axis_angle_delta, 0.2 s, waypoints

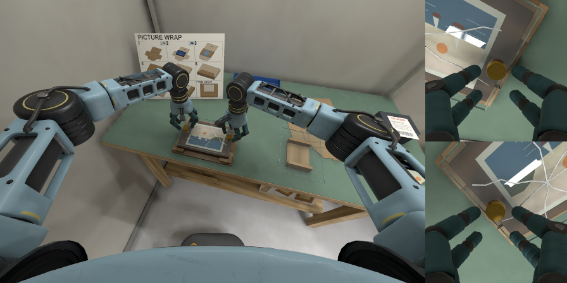R 521 -82 67, 0 0 -100, 79 61 0, 37, tips 19 -26 131, 19 27 131, -19 26 131, -19 -27 131. L 574 118 66, -1 0 -100, -18 98 0, 36, tips 18 26 131, 19 -26 131, -19 -26 131, -19 26 131. Base. Head 0 55. Camera 127 0 575, 57 0 -82, 0 -100 0

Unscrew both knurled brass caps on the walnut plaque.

right position: -1.1 -0.4 0.0; rotation: 0.00 0.00 -1.00 38.0; gripper: 3.7; thumb: 0.0 0.0 0.0; index: 0.0 0.0 0.0; middle: 0.0 0.0 0.0; ring: 0.0 0.0 0.0
left position: -0.1 -1.2 0.0; rotation: -0.01 -0.01 -1.00 38.0; gripper: 3.6; thumb: 0.0 0.0 0.0; index: 0.0 0.0 0.0; middle: 0.0 0.0 0.0; ring: 0.0 0.0 0.0
base: 0.0 0.0 0.0
head: 0.0 -0.1
